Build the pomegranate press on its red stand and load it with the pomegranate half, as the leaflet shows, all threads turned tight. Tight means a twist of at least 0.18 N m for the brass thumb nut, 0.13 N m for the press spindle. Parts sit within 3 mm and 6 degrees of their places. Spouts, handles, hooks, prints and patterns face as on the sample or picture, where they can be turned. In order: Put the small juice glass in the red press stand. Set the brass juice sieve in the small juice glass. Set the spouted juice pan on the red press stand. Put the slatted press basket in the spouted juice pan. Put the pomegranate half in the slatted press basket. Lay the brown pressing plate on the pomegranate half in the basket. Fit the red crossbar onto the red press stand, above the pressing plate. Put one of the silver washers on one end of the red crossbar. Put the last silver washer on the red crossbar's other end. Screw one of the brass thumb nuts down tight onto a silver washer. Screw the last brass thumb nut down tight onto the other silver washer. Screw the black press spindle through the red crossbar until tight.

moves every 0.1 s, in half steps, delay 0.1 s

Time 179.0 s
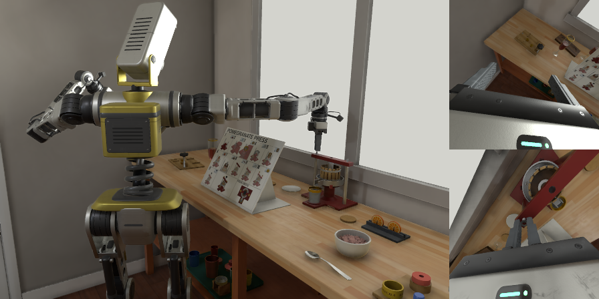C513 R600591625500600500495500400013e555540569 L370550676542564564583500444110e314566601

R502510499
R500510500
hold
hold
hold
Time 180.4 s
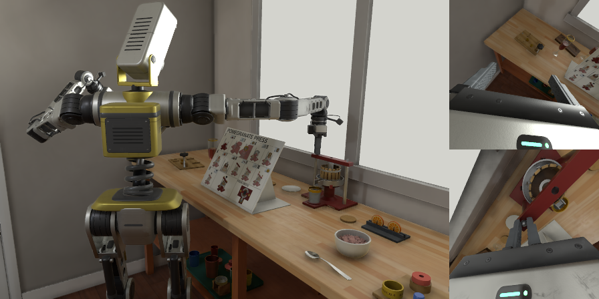C513 R600595625500600500495500400013e555540569 L370550676542564564583500444110e314566601

R500500500498500501510
hold
hold
hold
R500488500
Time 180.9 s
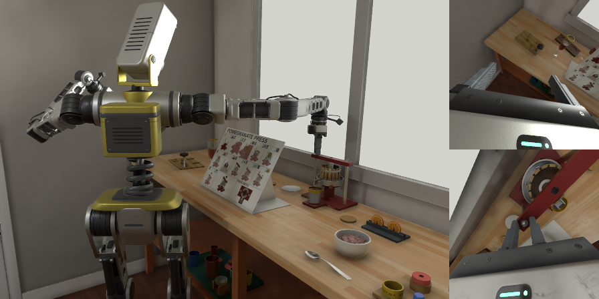C513 R600595625500600499495499400023e555541569 L370550676542564564583500444110e314566601

R500468500
R501458502500500491500
R501464506498500480500
R505472509498500471500
R506480511499500464500
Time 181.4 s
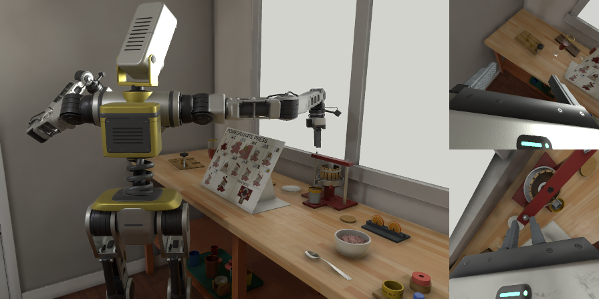C513 R600587626510600499495500400023e555539567 L370550676542564564583500444110e314566601

R506484511498500462500
R505484509498500462500
R506482511498500462500
R504482512498500462500
R504482512498502462500
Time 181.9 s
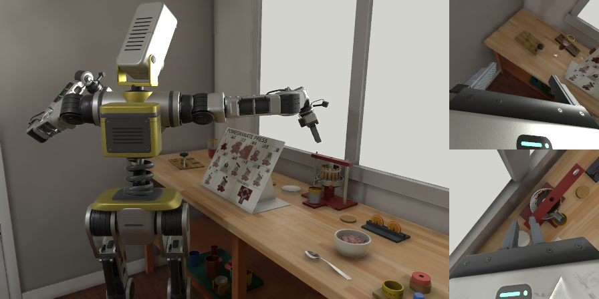C513 R601582629544590497495499400023e555534562 L370550676542564564583500444110e314566601

R505480509498502462500
R503480510499500464500
R503482510498500467500
R502486508498500471500
R500490504498500480500
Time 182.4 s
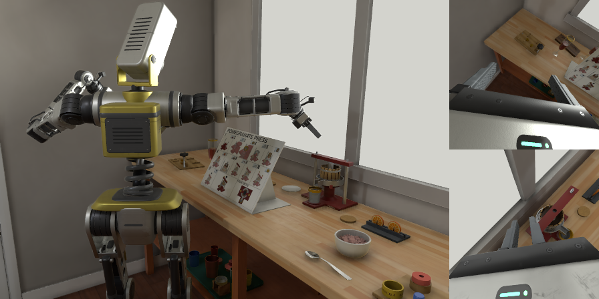C513 R602577632572570495494499400023e555534562 L370550676542564564583500444110e314566601

R499494503499500489500
hold
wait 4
R502502499
hold
hold
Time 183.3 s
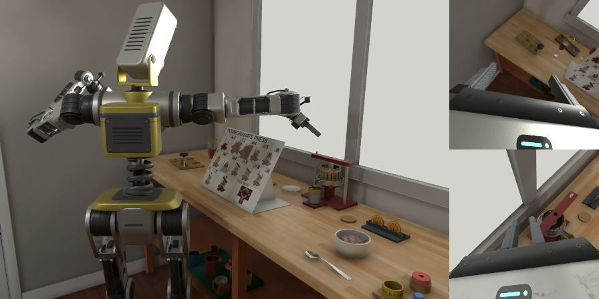C513 R602576632576564495494499400023e555535563 L370550676542564564583500444110e314566601

hold
B500500503
B500500513
B500500527
R496500502 L497500499 B500500540
B500500551
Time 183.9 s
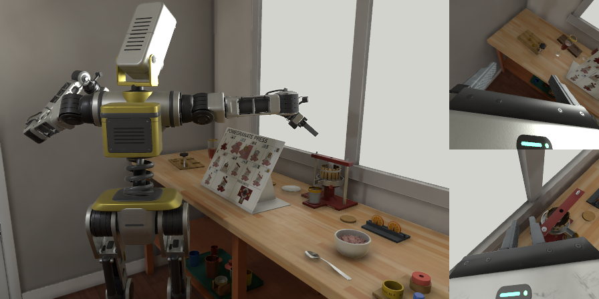C513 R599576639577564498498499400023e554535568 L365550674540564565585501448110e312566597

R499500503 L497500499 B500500561
R499498503 B500500568
B500500571
B500500572
R500500500 B500500570
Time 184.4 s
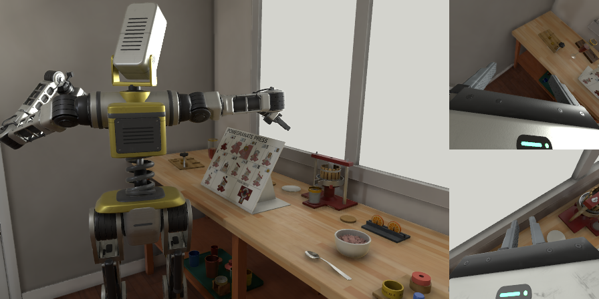C513 R572576678575564516522499402023e545536598 L336550656523564573595500469110e304566569

B500500565
B500500558
B500500549
B500500537
R502502498 B500500524
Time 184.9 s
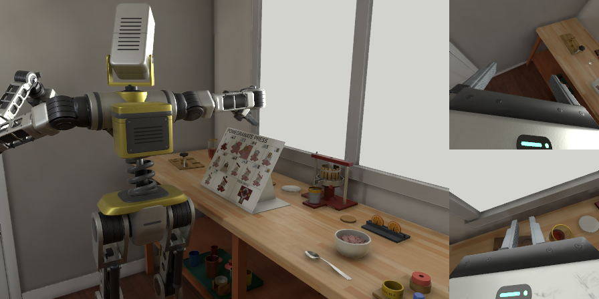C513 R537576709569564533544499410023e530536626 L313550632505564576600500493110e302566539

R504502498 L502500502 B500500510
R504500498 B505500501
L502500502 B516500499
B528500500
B539500500
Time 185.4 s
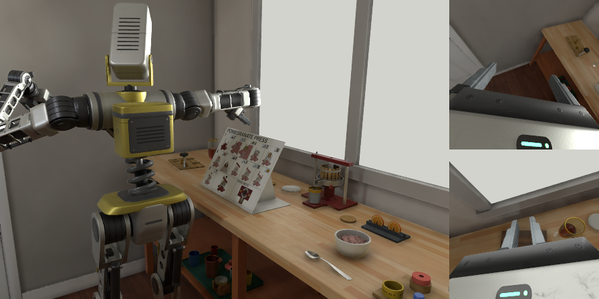C513 R529575715567564536548500412023e525535632 L308550629502564577600501497110e301566537

B548500499
B556500499
B561500500
B563500500
B563500500
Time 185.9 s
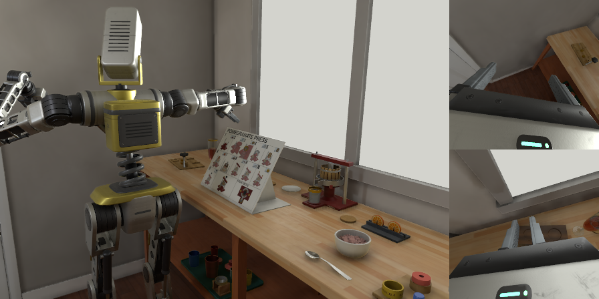C513 R514576738567564536548499412023e510535654 L293550653502564577600501497110e286566560

B561500500
B556500500
B550500499
B541500499
B531500500
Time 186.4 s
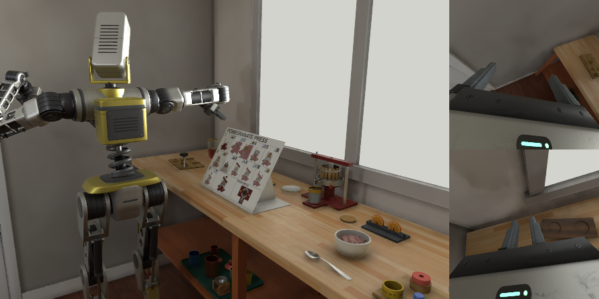C513 R496576765568564536548499412023e492535681 L275550680502565576600500497110e268566587

B520500500
B509500500
hold
hold
hold
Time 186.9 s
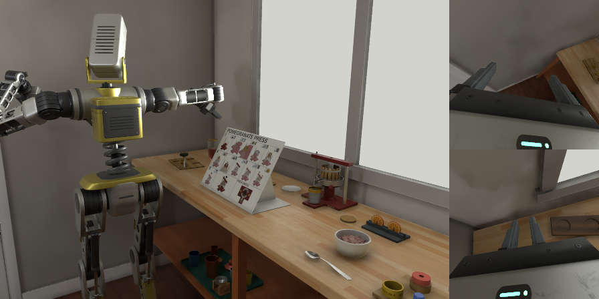C513 R491576773568564536548499412023e487535690 L270550688502564576600500497110e263566595

hold
hold
hold
R484518503496500506500
R464538506493498514500
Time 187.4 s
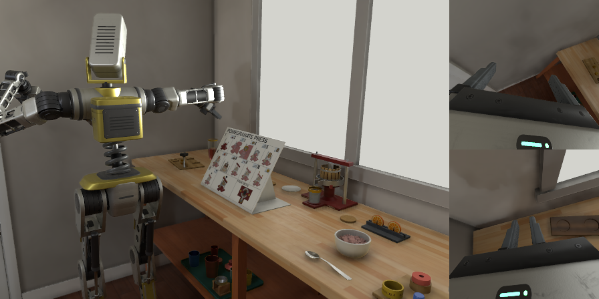C513 R491576773568564536548499412023e487535689 L270550688502564577600500497110e263566595

R445560511489498521500
R431574512484498527500
R421582513482498529500
R419582513482498529500
R419582513484496529500
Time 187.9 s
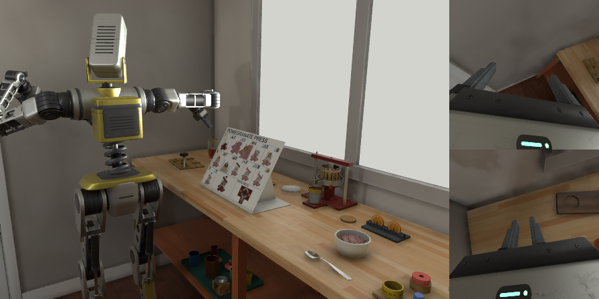C513 R475592776552581528549499413023e481545697 L270550688502564576600500497110e263566595

R421582513484496529500
R421582513482498529500
R419580513482498531500
R419580511484496531500
R421576511484496529500
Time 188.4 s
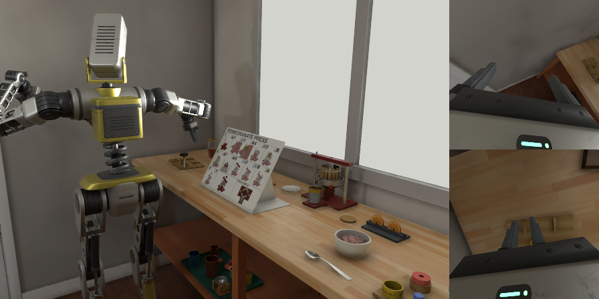C513 R453615779526595514552498414023e468558706 L270550688502564576600500497110e263566595

R425572511484498527500
R433564512487498523500
R451546509491498517500
R468530504495500512500
R486514501498500506500
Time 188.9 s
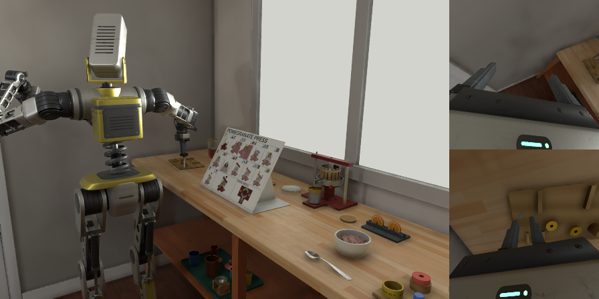C513 R434633782503600501554499416023e451567713 L270550688502564576600500497110e263566595

hold
hold
R500500500
hold
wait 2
R509506509
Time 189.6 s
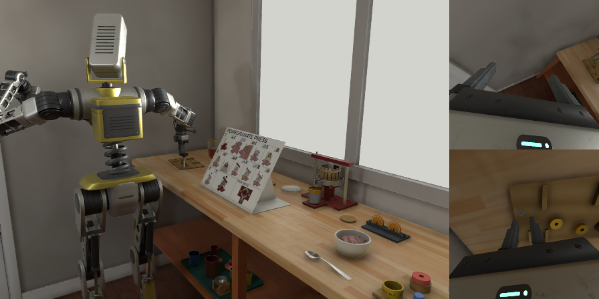C513 R432635782500600500554500416023e448568713 L270550688502564576600500497110e263566595

R517512515
R513516513
R508520506
R502522502
R500520500
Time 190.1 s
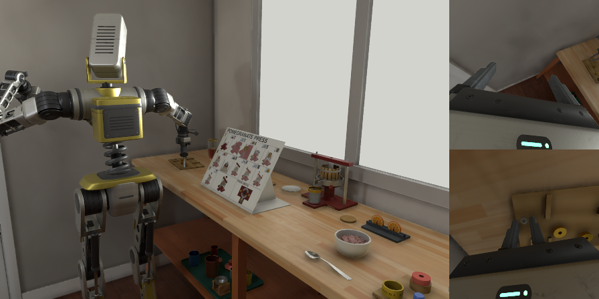C513 R435639785500600500554500416023e443568715 L270550688502564576600500497110e263566595

hold
hold
hold
R500506500500500500497
R502506500500500500496
hold
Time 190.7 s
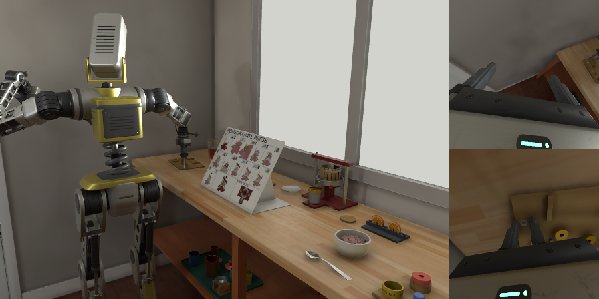C513 R435641785500600500554500416021e441568715 L270550688502564577600500497110e263566595

R500506500500500500497
hold
R500506500500500500497
hold
R500506500500500500497
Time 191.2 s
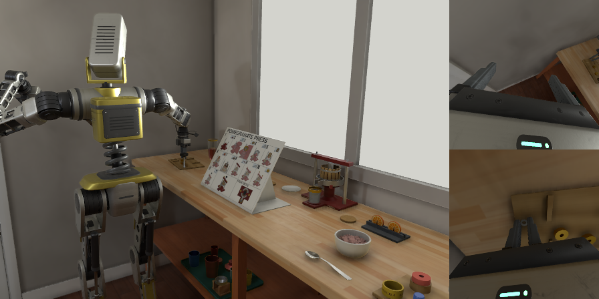C513 R435641785500600500554500416014e441568716 L270550688502564577600500497110e263566595

hold
hold
R500506500500500500496
R500506500500500500509
hold
hold
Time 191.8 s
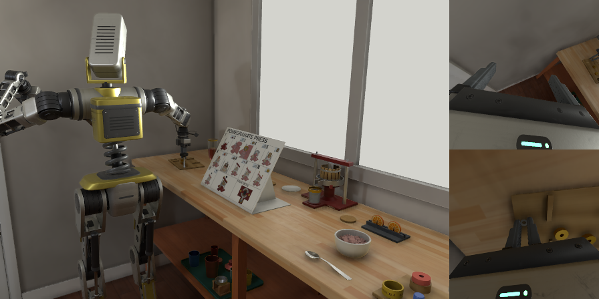C513 R435641785500600500554500416014e441568716 L270550688502564577600500497110e263566595

hold
hold
R504484498500500500505
R510460497502502500500
R531434490506502498500
R549420483510502497500
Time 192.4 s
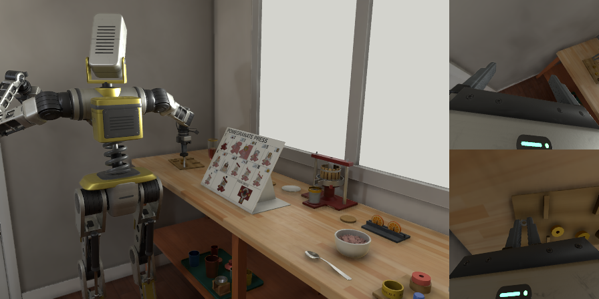C513 R436635785500600501554501416013e446567714 L270550688502564576600500497110e263566595

R561414480510502495500
R563412480510502495500
R563412482512504495500
R563412480512504495500
R563412480510502495500
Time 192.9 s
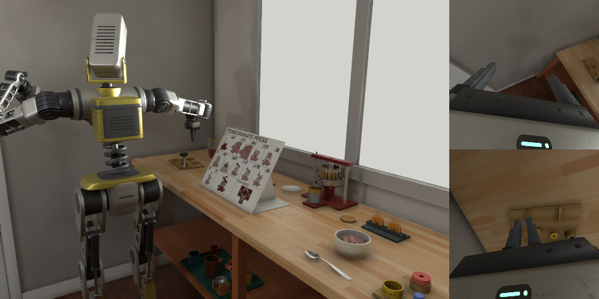C513 R453611779506599513552508415013e471557705 L270550688502564577600500497110e263566595

R563412482510502495500
R563412482512504495500
R563412480512504495500
R565412480512502495500
R563414482512502495500
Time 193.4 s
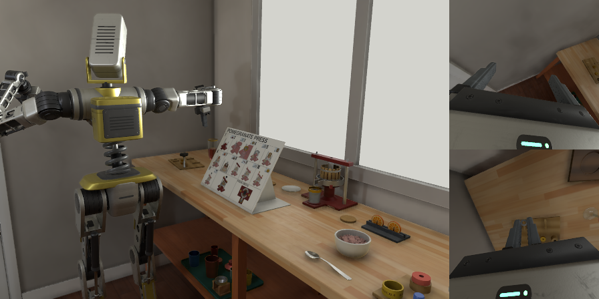C513 R471586774512596524550515415013e485539693 L270550688502564577600500497110e263566595

R559418484510502495500
R553426483510502495500
R541446488508502496500
R527464492504502498500
R512484497
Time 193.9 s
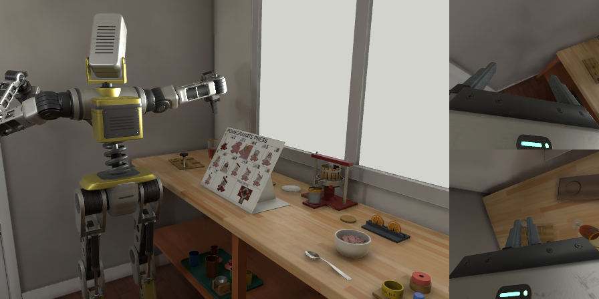C513 R485567770516593533549521416013e490525682 L270550688502564577600500497110e263566595

R504496500
hold
hold
B499500500
B495500500
R500500500502500500500 B487500500
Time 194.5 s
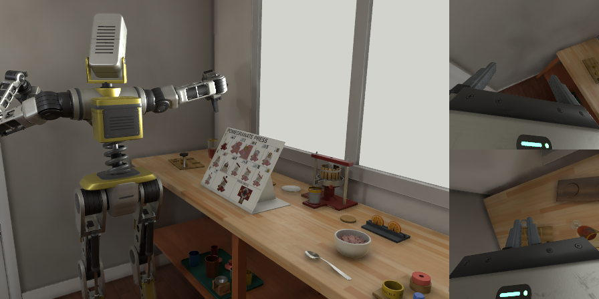C513 R486566769517593533549521415013e490524681 L270550688502564576600500497110e263566595

B477500500
R502498496 B467500500
B459500500
B452500501
B446500501
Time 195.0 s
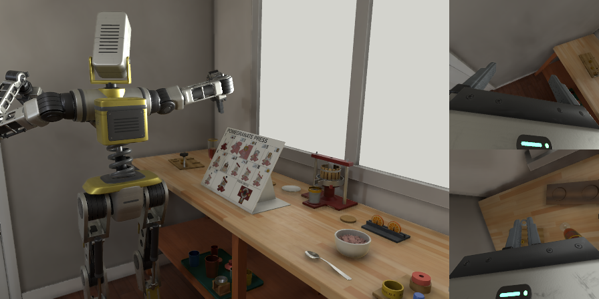C513 R495566755517593534549522416013e498523669 L279550674502564576600500497110e270566583

B440500500
B436500500
B434500501
B433500501
B433500500
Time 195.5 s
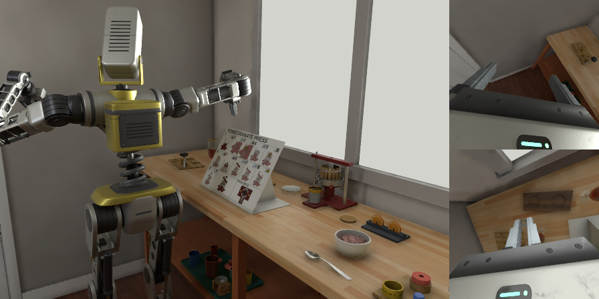C513 R514566727516593534549522416013e516523641 L298550645502564577600500497110e289566555

B435500500
B438500500
B442500501
B447500501
B454500500
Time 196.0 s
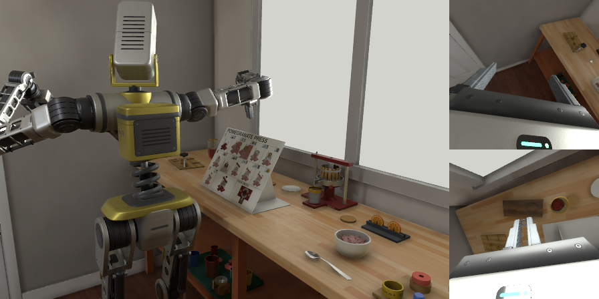C513 R533566698516593534549522416013e536523611 L317550615502564577600501497110e308566525

B461500500
B469500500
B478500500
B488500500
B497500498
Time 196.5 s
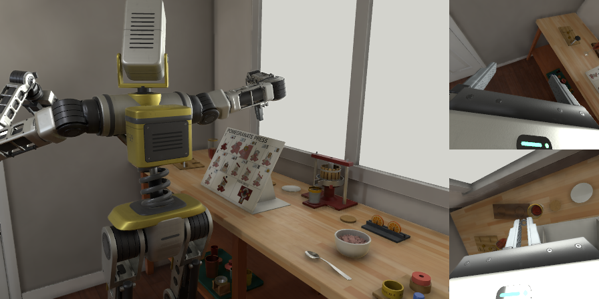C513 R543566683516593534549522416013e547523595 L327550600502564577600501497110e320566508

B501500489
B501500476
R502500498 B500500462
R504500498 L504498500 B499500450
R502500498 B499500440
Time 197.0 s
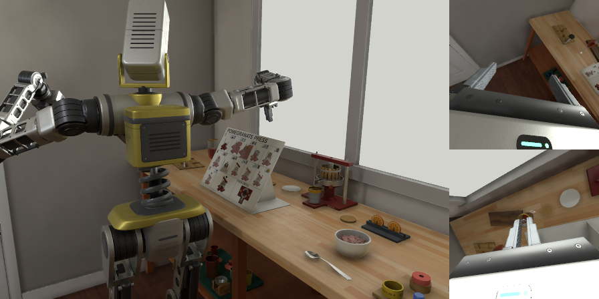C513 R556566674519593532542522412013e552523587 L334550611509564576599500488110e319566516

R502500498 L502500502 B499500433
B500500429
R502500500 B500500428
B500500431
B500500437
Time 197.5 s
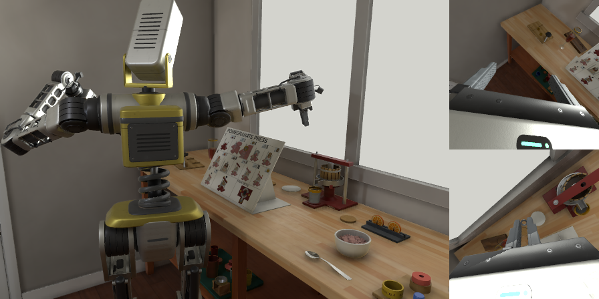C513 R593566638527593526517522404013e565523556 L362550636528564571593500463110e323566548

B500500445
R498500501 B500500455
B500500467
R498500501 L497500499 B500500481
R497500504
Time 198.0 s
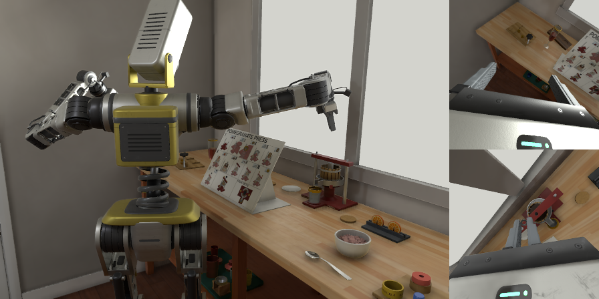C513 R611566610531593521500522402013e570523532 L384550648540564565585501447110e330566571

L497500499
hold
hold
R500500500
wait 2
R505518488496500506500
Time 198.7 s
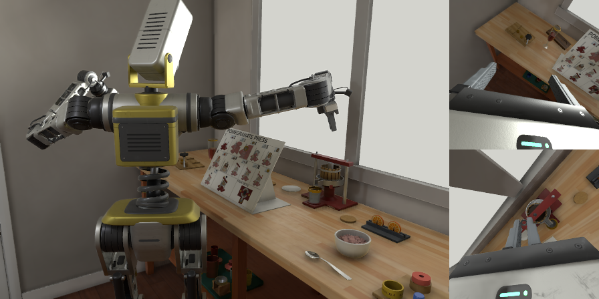C513 R611566610531593521500522402013e570523531 L384550648540564565585500447110e330566572

R511540472491500513500
R515560459485500523500
R519574448480502528500
R520578447480502528500
R518570451484500526500
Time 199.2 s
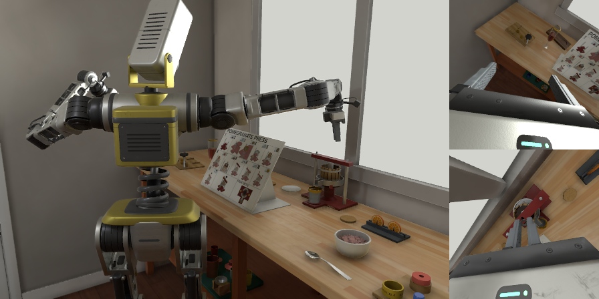C513 R614578601516598511497511401013e571526532 L384550648540564565585500447110e330566572

R512552462488500520500
R508534476490500512500
R504516489494500505500
hold
R502500499
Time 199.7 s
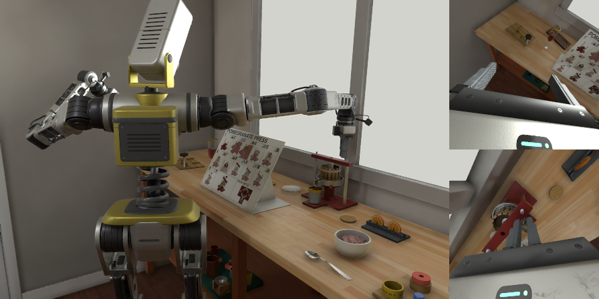C513 R617591593500600500496500400013e572531537 L384550648540564565585500447110e330566572

hold
hold
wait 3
R510500502
R520500499503502501500
R520504499
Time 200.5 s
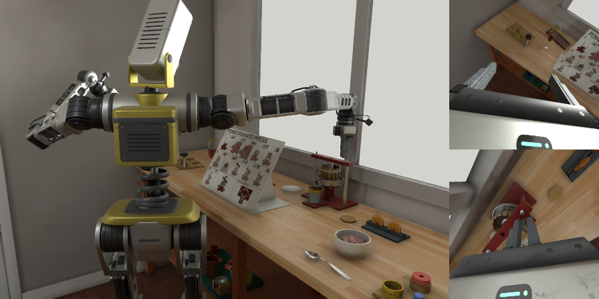C513 R618591593500600500495500400013e572532538 L384550648540564565585500447110e330566572

R517502498
R509502500
hold
R500504500
R500508500
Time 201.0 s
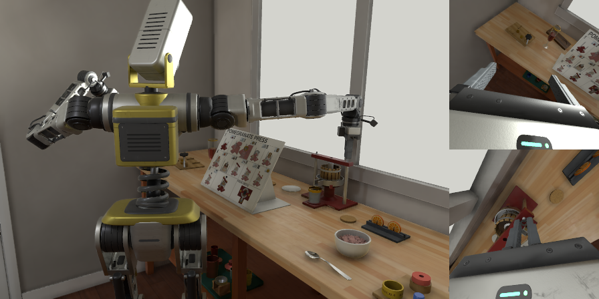C513 R622591592500600501495501400013e572534540 L384550648540564565585500447110e330566572

R500510500
R500508500
R500504500
hold
hold
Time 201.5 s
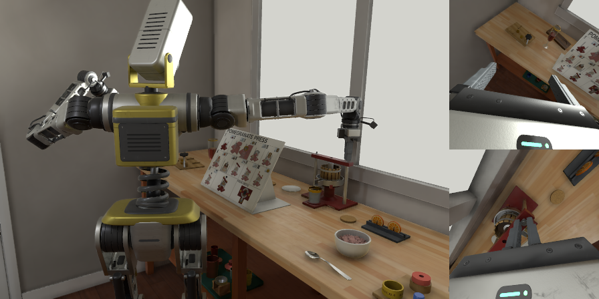C513 R622593593500600501495501400013e572534540 L384550648540564565585500447110e330566572

R502508499497500499500
R502514499
hold
hold
hold
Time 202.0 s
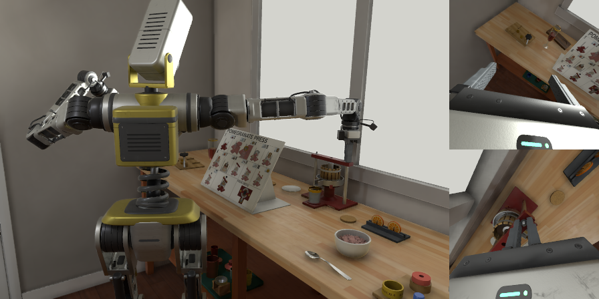C513 R622595592500600500495500400013e572535541 L384550648540564565585500447110e330566572

R500500500500498500510
hold
R500500500500500500500
hold
R500490500
R499468498
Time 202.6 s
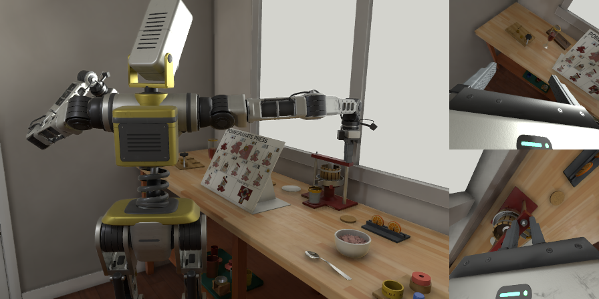C513 R622595592500600500495500400023e572535541 L384550648540564565585500447110e330566572

R490458498497486499500
R476462496495462498500
R465472493492444497500
R457480490489434496500
R453486492487430497500e495474473
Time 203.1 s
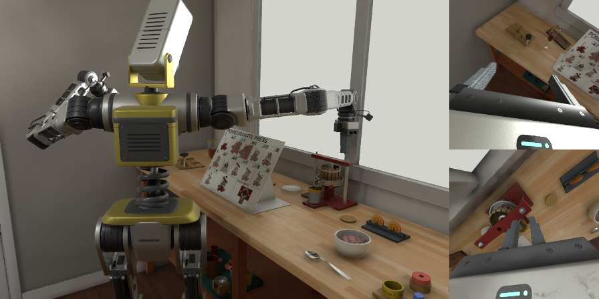C513 R617586592502600496520496402023e572530537 L384550648540564565585500447110e330566572

R453486492487428497500e495478473
R456484493489428496500e495480473
R458482497489430496500e493476477
R462480504490430494518e494480483
R468474512492430493500
